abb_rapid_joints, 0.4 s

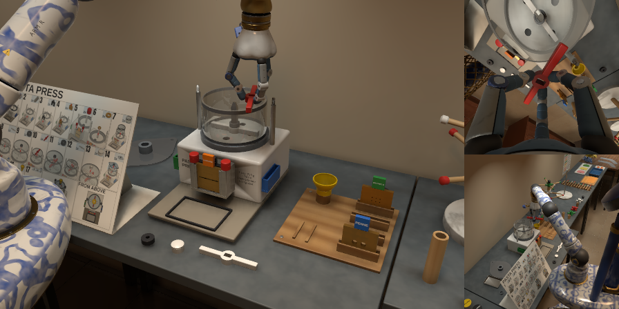R joints 26 45 -42 64 30 83 23, 442 -406 281, 0 4 -100, 6 -100 -4, 23, tips 0 -21 146, 16 10 145, -15 11 145. Torso joints 572. Base. Camera -490 -583 654, 85 21 -48, 23 -97 -2
MoveAbsJ [25.6,44.9,-42.5,64.0,29.9,82.8,22.9], vmax, fine, tool0;
g_MoveTo 22.9;
Set_thumb [0.0,-21.0,145.9];
Set_index [15.5,10.1,145.3];
Set_middle [-15.5,10.6,145.3];
Set_torso [571.9];
Set_base [0.0,0.0,0.0];

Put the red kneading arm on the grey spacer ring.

MoveAbsJ [18.9,48.2,-43.4,60.1,33.3,84.4,46.0], vmax, fine, tool0;
g_MoveTo 7.9;
Set_thumb [0.0,5.8,131.0];
Set_index [-14.2,-8.1,122.5];
Set_middle [14.2,-8.6,121.6];
Set_base [0.0,-0.1,0.0];
